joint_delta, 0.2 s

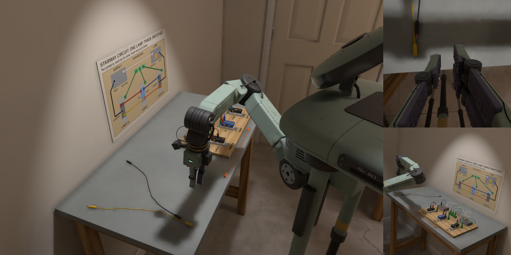R joints 15 112 -65 126 -62 96 91, 432 284 134, 8 3 -100, 44 -90 1, 17. Torso joints 618. Base. Camera -180 715 823, 69 -48 -54, -58 -81 -2

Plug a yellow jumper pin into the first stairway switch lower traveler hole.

R425488443497482465543500
